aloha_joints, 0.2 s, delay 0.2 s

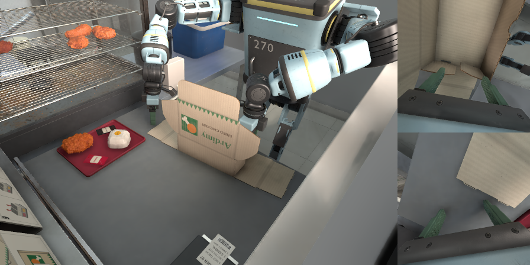R joints 109 36 -121 79 -87 63 -95, 545 -294 16, 1 -9 -100, 68 73 -6, 88. L joints 121 25 -125 92 -75 62 -24, 498 152 87, -2 -1 -100, -99 -13 2, 85. Torso joints 476. Base. Camera 1104 442 630, -60 -51 -61, -66 75 3
[2.119, 0.445, -2.189, 1.614, -1.307, 1.074, -0.420, 0.77, 1.897, 0.632, -2.118, 1.382, -1.518, 1.107, -1.653, 0.80, 0.476, 0.000, 0.000, 0.000]

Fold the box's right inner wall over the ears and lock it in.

[2.100, 0.439, -2.191, 1.593, -1.306, 1.067, -0.434, 0.78, 1.912, 0.619, -2.099, 1.402, -1.504, 1.126, -1.633, 0.81, 0.475, 0.000, 0.000, 0.000]
